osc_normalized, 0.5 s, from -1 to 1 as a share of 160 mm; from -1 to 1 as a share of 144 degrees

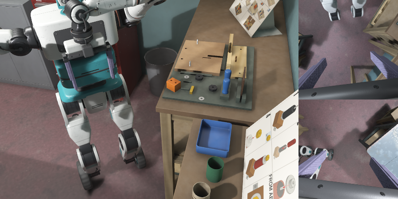R 345 -449 1102, 0 0 -100, 0 -100 0, 128. L 370 -17 1116, 0 0 -100, 0 100 0, 128. Base. Camera 1215 -106 1707, -72 25 -65, 39 92 -7

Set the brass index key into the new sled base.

[0.005, 0.002, -0.001, 0.000, 0.000, 0.000, -1.00, 0.001, 0.010, -0.001, 0.000, 0.000, 0.000, -1.00, 0.274, 0.032, 0.094]
